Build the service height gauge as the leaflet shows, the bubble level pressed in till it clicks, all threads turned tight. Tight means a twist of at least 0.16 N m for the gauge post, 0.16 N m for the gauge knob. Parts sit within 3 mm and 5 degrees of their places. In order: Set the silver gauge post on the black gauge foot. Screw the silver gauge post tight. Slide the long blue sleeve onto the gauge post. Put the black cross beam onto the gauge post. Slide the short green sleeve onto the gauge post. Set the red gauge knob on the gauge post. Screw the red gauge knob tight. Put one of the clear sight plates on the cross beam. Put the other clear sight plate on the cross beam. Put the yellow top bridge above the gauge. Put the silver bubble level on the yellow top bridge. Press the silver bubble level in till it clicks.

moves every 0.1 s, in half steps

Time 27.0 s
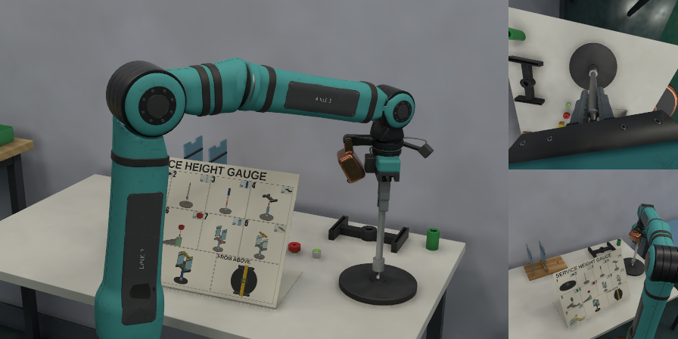C519 R572658640500600500496500400015

R498512500
R498514500
R496514498
R496514498
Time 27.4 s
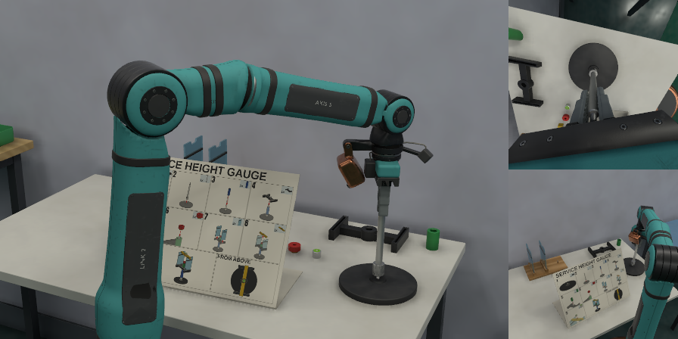C519 R572661640500600500496500400015

hold
hold
hold
R496498500500544500500
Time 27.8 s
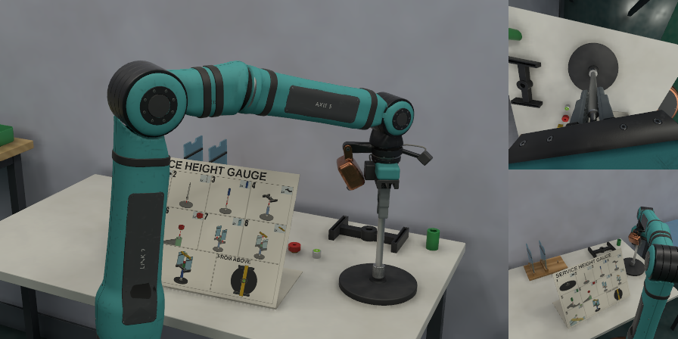C519 R572661640500600500495500400015

R496498500500588500500
R496498500500626500500
R496498499500634500500
R497498499500636500500
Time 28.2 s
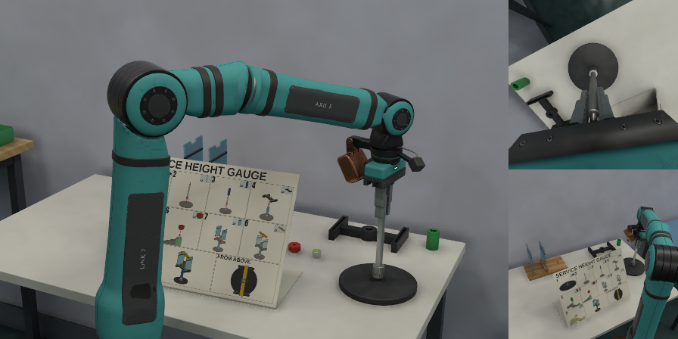C519 R572661640500600500432500426015

R497498500500634500500
R497498500500634500500
R497498501500634500500
R496498501500636500500
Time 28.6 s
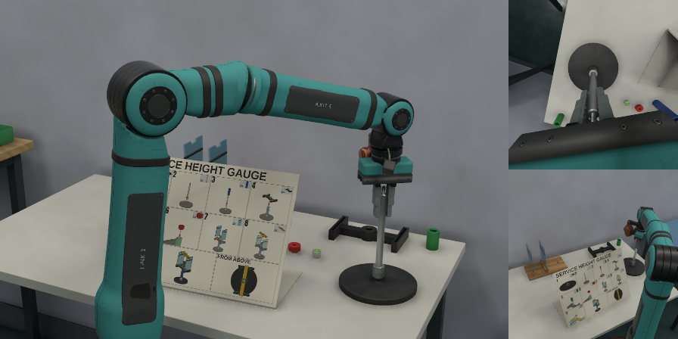C519 R572661640500600500400500497015

R496498499500636500500
R498498500500636500500
R498498501500634500500
R498498501500634500500
